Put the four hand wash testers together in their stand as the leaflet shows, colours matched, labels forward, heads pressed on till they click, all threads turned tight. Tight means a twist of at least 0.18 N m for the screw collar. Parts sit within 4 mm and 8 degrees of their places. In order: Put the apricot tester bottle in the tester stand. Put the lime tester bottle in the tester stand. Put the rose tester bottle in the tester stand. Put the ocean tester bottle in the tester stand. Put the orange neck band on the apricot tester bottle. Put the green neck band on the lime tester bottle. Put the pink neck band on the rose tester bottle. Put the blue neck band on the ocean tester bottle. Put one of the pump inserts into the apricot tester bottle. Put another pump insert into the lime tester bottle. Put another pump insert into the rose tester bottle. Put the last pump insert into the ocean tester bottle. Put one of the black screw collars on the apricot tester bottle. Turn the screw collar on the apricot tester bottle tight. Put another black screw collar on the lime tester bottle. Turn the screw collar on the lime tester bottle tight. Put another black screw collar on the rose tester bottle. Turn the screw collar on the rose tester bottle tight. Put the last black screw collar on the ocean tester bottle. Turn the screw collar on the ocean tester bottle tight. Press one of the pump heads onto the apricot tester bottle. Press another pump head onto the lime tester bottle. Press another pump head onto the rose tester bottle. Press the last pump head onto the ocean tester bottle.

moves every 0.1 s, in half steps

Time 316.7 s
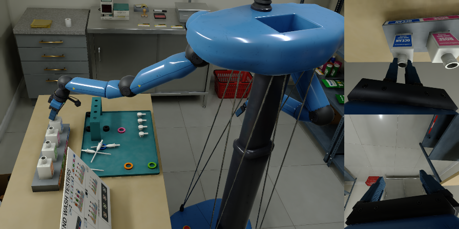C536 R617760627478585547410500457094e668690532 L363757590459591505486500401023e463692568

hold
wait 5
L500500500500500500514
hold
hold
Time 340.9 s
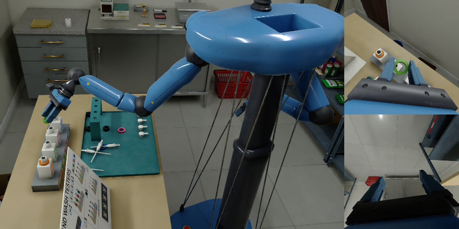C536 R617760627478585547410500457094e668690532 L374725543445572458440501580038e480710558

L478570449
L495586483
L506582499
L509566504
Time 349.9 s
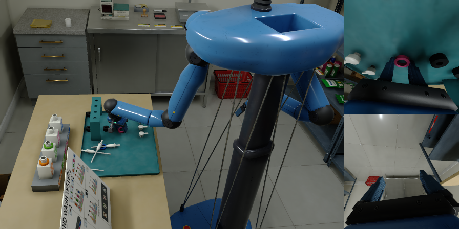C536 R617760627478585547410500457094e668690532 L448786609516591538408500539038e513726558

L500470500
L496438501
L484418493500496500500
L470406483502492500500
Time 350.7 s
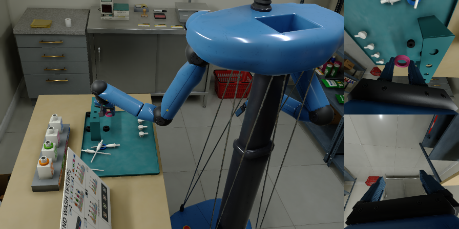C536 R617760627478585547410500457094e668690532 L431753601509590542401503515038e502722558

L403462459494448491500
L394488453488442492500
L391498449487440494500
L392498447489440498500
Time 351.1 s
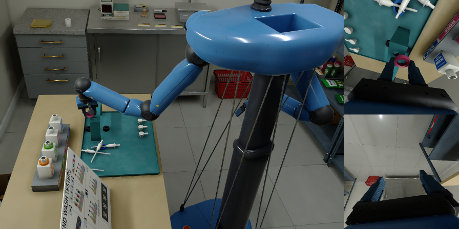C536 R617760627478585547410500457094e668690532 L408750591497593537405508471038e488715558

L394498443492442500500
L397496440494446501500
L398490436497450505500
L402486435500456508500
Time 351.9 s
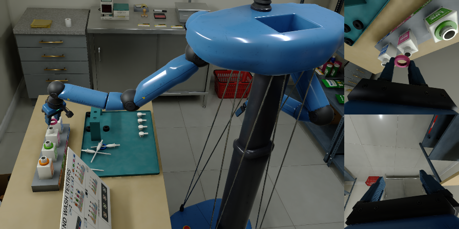C536 R617759627478585547410500457094e668690532 L370746566470592525438501422038e467699551

L481520483501492506500
L493520495
L500514500
hold
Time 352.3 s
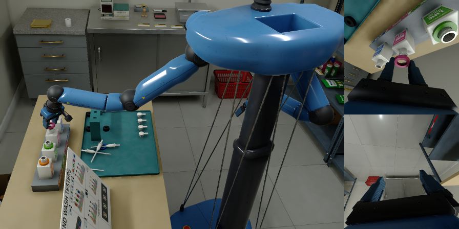C536 R617759627478585547410500457094e668690532 L368750565468591525440501420038e467698550

L500502502
hold
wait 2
L502500498
L503502493
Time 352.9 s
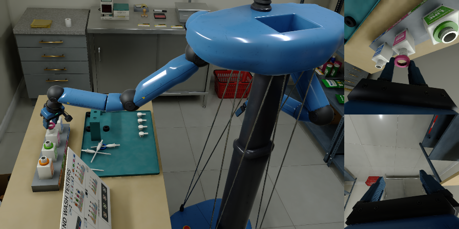C536 R617760627478585547410500457094e668690532 L368750565468591525439500420038e467698550

L503504493
L502504498
L502504500
L500506500
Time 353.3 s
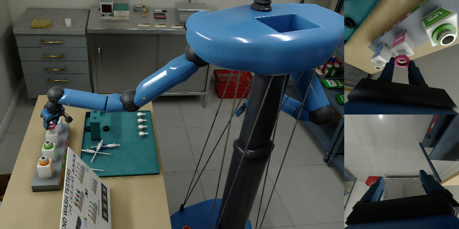C536 R617759627478585547410500457094e668690532 L368751564468591525439500420038e467699550

L500510500
L500510500
L502510500
L500508500
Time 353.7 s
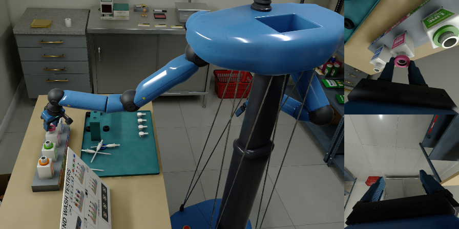C536 R617760627478585547410500457094e668690532 L368753564468591525439500420038e467699550

L500510500
L500508502
L502510502
L502510500
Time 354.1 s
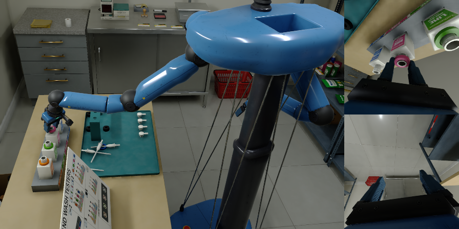C536 R617760627478585547410500457094e668690532 L369755564468591525439500420038e467699550

L500510500
L500508500
L500508500
L500510500
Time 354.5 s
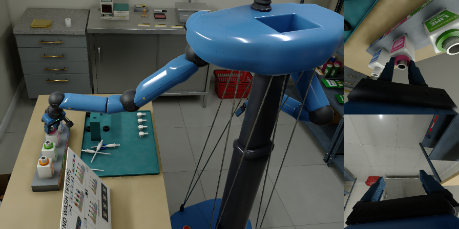C536 R617760627478585547410500457094e668690532 L369758564468591525439500420038e467699550

L500508500
hold
hold
hold
L500500500500500500516
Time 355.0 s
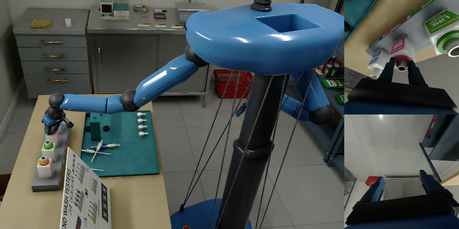C536 R617760627478585547410500457094e668690532 L369759564468591525439500420038e467699550

hold
hold
hold
hold
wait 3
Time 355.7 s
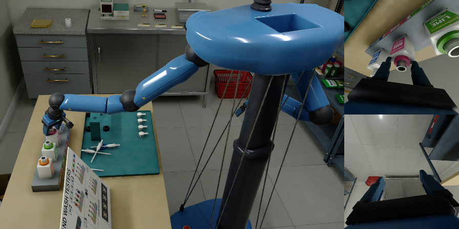C536 R617760627478585547410500457094e668690532 L369759564468591525439500420054e467699550

L502470500498502500500
L508446500496506501500
L534462508490522502500
L560492515482538503500
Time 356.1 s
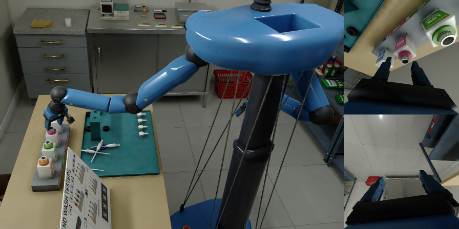C536 R617759627478585547410500457094e668690532 L374751565470592523430495428054e470702550

L576512516478546502500
L585520517477550498500
L594528515475556495500
L602532511472560491500
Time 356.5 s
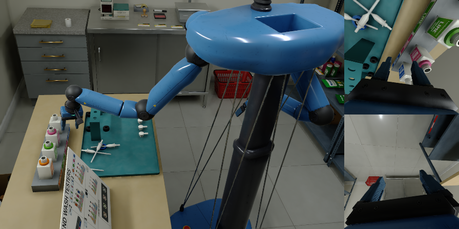C536 R617760627478585547410500457094e668690532 L390755568477596517410486458054e482712553

L607534506471562487500
L610534500470560483500
L605530497470556483500
L593526495475548484500
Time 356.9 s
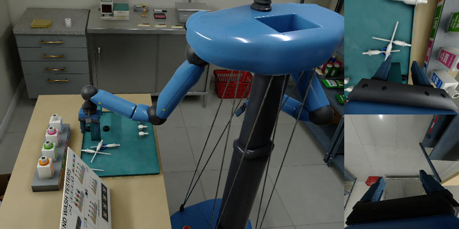C536 R617760627478585547410500457094e668690532 L416762568493600500401493508054e496720556

L570534493479536488500
L544542494486522490500
L522538496493510495500
L506526497
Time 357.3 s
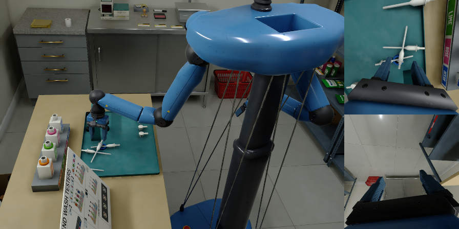C536 R617760627478585547410500457094e668690532 L424770567498600492403499523054e503723556

L500516500
L500508500
hold
hold
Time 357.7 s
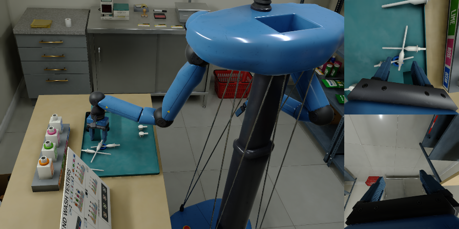C536 R617760627478585547410500457094e668690532 L424772567498600492403500523054e503723556

hold
L500514500500500498482
L500528498
L500534498
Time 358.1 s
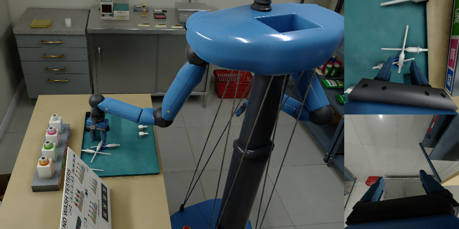C536 R617760627478585547410500457094e668690532 L424776567499600492403501523040e503723556

L502534498502500500500
L502530498
L500524498
L500516500500500500500
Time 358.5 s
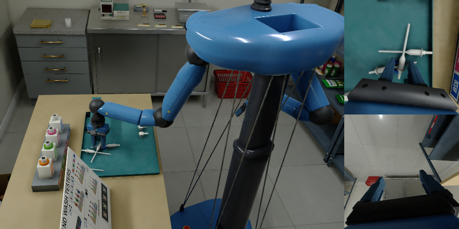C536 R617760627478585547410500457094e668690532 L424782566499600493403501523036e504723556

L500508500
L500504500
hold
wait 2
L500498500500500500464
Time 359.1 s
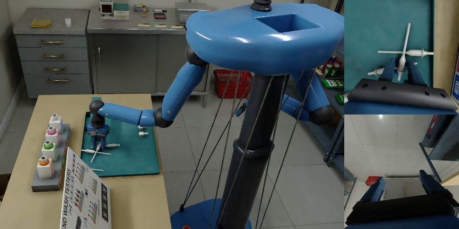C536 R617760627478585547410500457094e668690532 L424783566499600493403501523036e504723556

hold
hold
hold
hold
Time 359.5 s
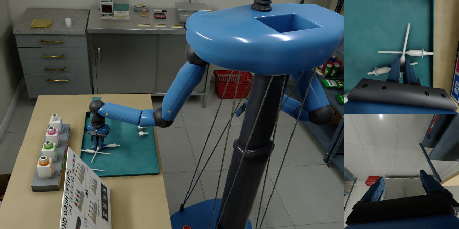C536 R617760627478585547410500457094e668690532 L424783566499600493403501523015e503723556

hold
hold
hold
L500468500
L505440507499502496500
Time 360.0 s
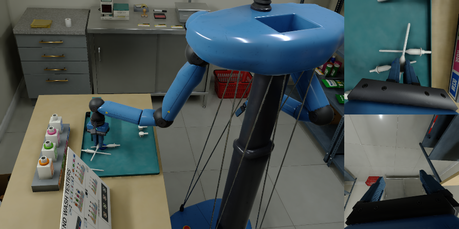C536 R617759627478585547410500457094e668690532 L424778567499600493403501523015e504723556

L531444533495510487500
L555464563494516479500
L561482586492510481500
L556494602490502490500
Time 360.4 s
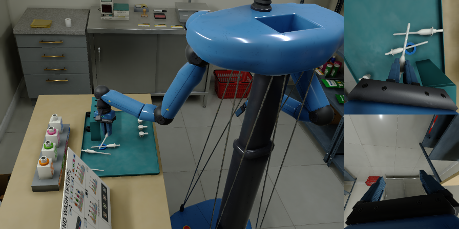C536 R617759627478585547410500457094e668690532 L435771582510599487405514530015e504723560

L543506612492498501500
L531514612494494509500
L519516604497492515500
L509518594497492517500
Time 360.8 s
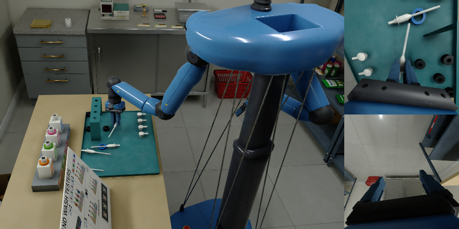C536 R617760627478585547410500457094e668690532 L441774603504598482404509526015e505722569

L503526571499494514500
L499532549502494512500
L500530524501496508500
L501524506
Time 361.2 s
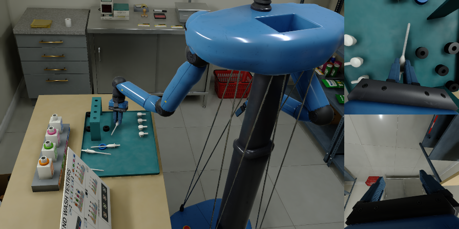C536 R617760627478585547410500457094e668690532 L442780614496598481402501521015e505720574

L500514500
L500506498
hold
hold
hold
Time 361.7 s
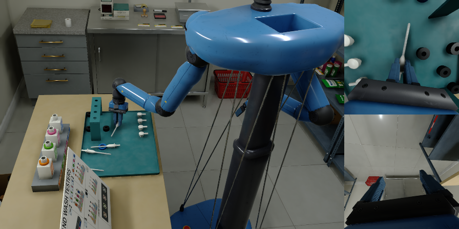C536 R617760627478585547410500457094e668690532 L442782614496598482402500521015e506720574

L500508500
L500514500
L500514500
L500510500
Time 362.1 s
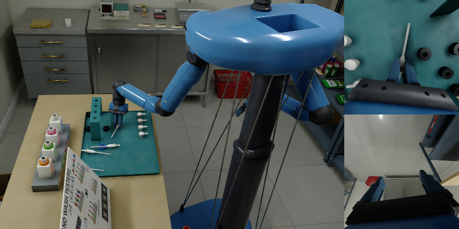C536 R617760627478585547410500457094e668690532 L442785614496598482402500521015e505720574

L500508500
hold
L500502500
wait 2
L500502500500500500513
hold
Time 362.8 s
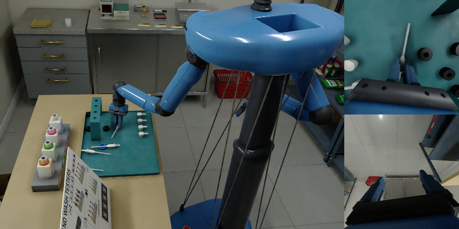C536 R617760627478585547410500457094e668690532 L442786614496598482402500521015e505720574

hold
hold
hold
hold
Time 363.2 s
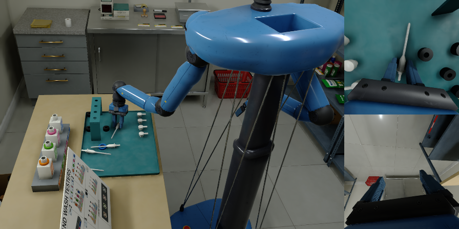C536 R617760627478585547410500457094e668690532 L442786614496598482402500521028e505720574

hold
hold
L497470494502494500508
L493444485502484502500
L491450471505464503500
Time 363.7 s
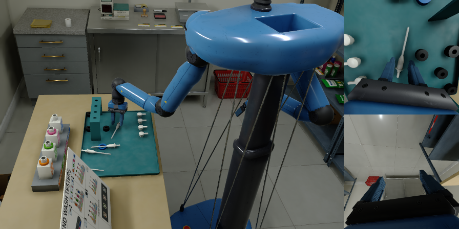C536 R617760627478585547410500457094e668690532 L441780613496598483401499516036e506721573

L490470457507444505500
L488480449507434507500
L490484449507432507500
L492488449507432505500
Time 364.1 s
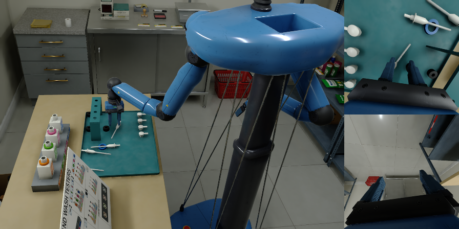C536 R617760627478585547410500457094e668690532 L439774602499599488405495468036e507722567

L493488450505432505500
L495490450505432505500
L497490450505432505500
L499490449505432505500
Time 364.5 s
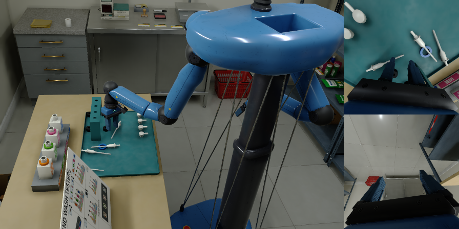C536 R617760627478585547410500457094e668690532 L437772591500600492435494425036e509724562

L499490449507432505500
L501492451507434503500
L503494453505434503500
L504496457505438503500
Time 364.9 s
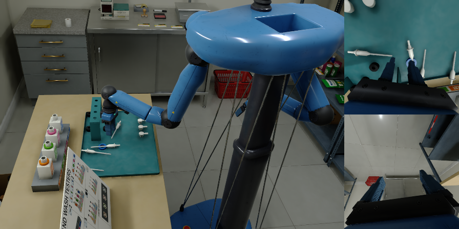C536 R617759627478585547410500457094e668690532 L437770580500600497481497402036e512725557

L505500460504444501500
L504508469504456501500
L504516479502468502500
L502522489500482500500
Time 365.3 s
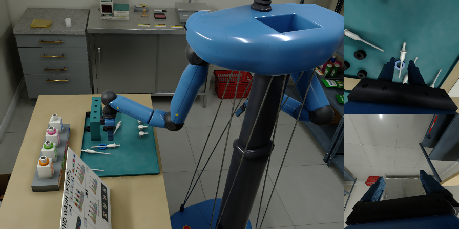C536 R617760627478585547410500457094e668690532 L438771573499600500514501401036e516726554

L500522498
L500514500
L500506500
L500502500
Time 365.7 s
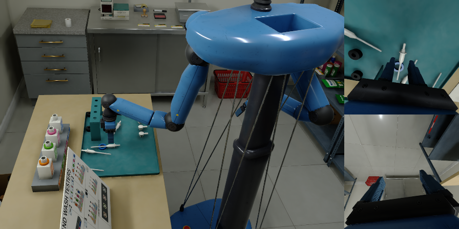C536 R617760627478585547410500457094e668690532 L439775573499600500519500402036e516727554

hold
hold
L500514500
L500528500
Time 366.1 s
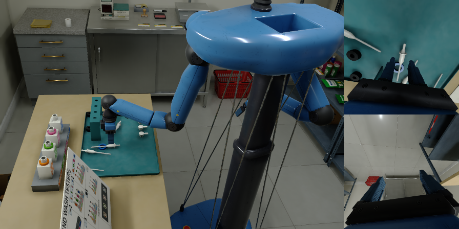C536 R617760627478585547410500457094e668690532 L439778573499600500519500402036e516727554

L500534500
L502534500
L502532500
L500524500
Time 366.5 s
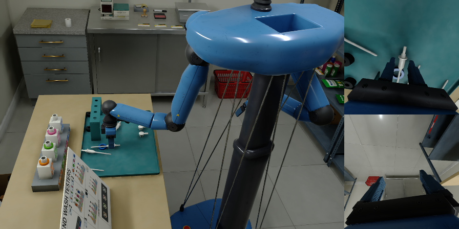C536 R617760627478585547410500457094e668690532 L439785573500600500519500402036e517727554

L500516500
L500510500
L500504500
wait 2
L500500500500500500464
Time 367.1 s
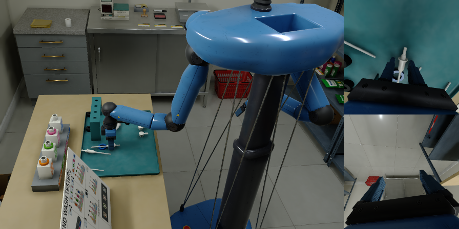C536 R617760627478585547410500457094e668690532 L439787573499600500519500402036e517727554

L500502500
hold
hold
hold
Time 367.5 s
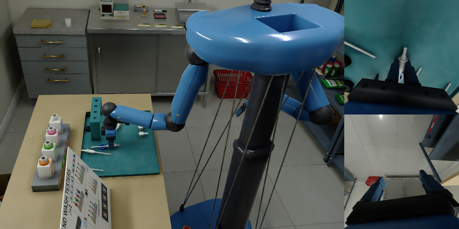C536 R617760627478585547410500457094e668690532 L439787573499600500519500402015e517727554

hold
hold
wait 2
L502468498
L507438495500494498500
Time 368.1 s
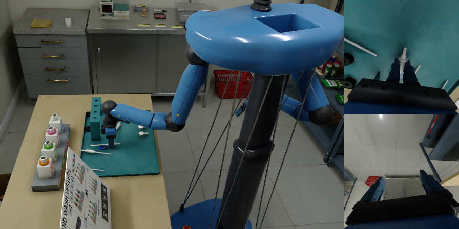C536 R617759627478585547410500457094e668690532 L439782572499600500519500402015e517727554

L537448479501472496500
L566472463503452493500
L576492461505446493500
L573506466502448491500
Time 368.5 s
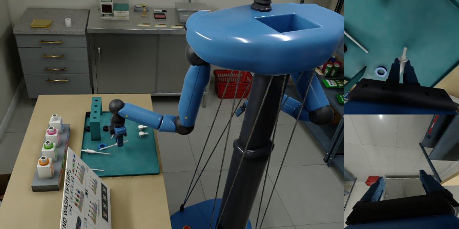C536 R617760627478585547410500457094e668690532 L452777565503600503551501414015e527728551

L558518475502456491500
L541524482501468496500
L522526490500484498500
L508522499
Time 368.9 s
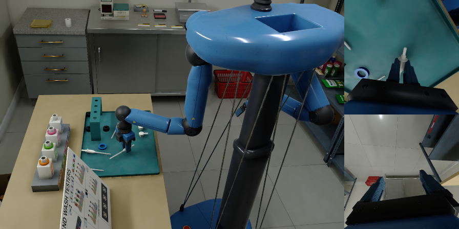C536 R617760627478585547410500457094e668690532 L460782562505600505567500426015e536728550

L500514500
L500506500500500500500
L500502500
hold
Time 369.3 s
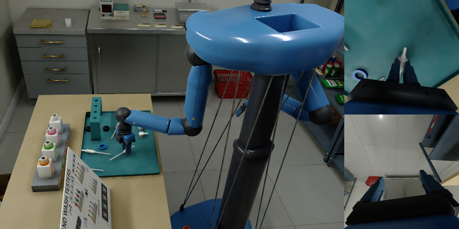C536 R617760627478585547410500457094e668690532 L460784562506600505567500426015e536728550

hold
L500508500
L500514500
L500514500
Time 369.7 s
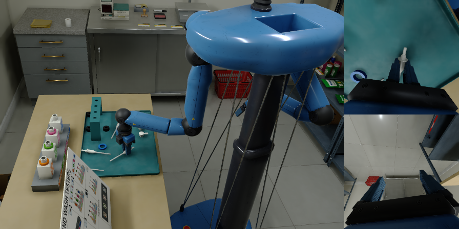C536 R617760627478585547410500457094e668690532 L460785562506600505567500426015e536728550

L500512500
L500508500
L500506500
L500502500
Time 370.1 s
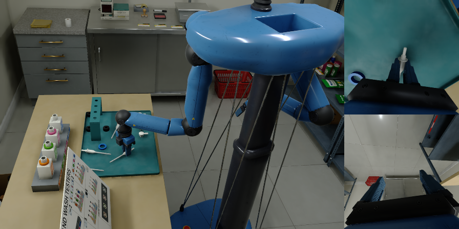C536 R617759627478585547410500457094e668690532 L460787562506600505567500426015e536728550

hold
hold
L500500500500500500513
hold
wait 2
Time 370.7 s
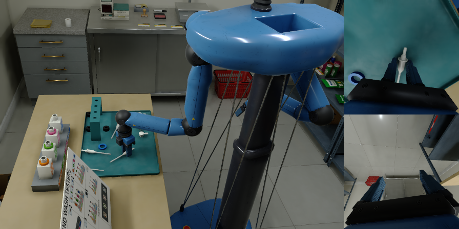C536 R617760627478585547410500457094e668690532 L460787562506600505567500426028e536728550

hold
hold
L496470499500502502534
L484442501499508506500
L457446508493524520500
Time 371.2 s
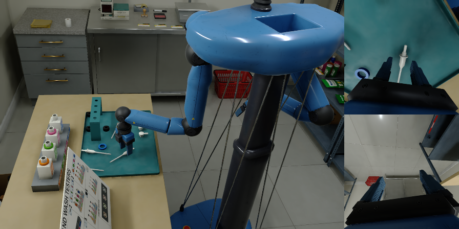C536 R617759627478585547410500457094e668690532 L459781562503600505565501424056e536728550

L430460515487538531500
L417466524486544535500
L416470528484546535500
L422476529484544534500
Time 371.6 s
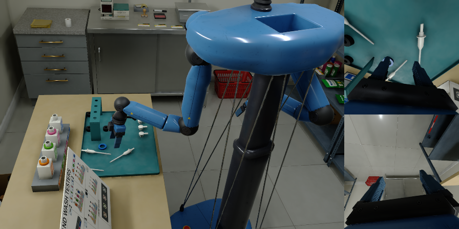C536 R617760627478585547410500457094e668690532 L444774566482598498541506409062e531728551

L434482529485538529500
L449496522488528523500
L462510515491518516500
L479518508496510509500
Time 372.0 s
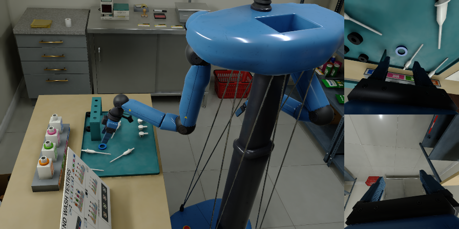C536 R617760627478585547410500457094e668690532 L430772571462592495515501401062e528728552

L492520501
L498514498
L500506500
hold
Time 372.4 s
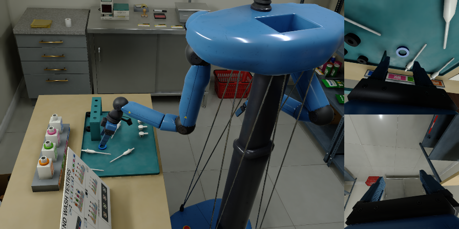C536 R617759627478585547410500457094e668690532 L428775572459591495513500401062e528728552

hold
L498514498
L494528499
L494534499
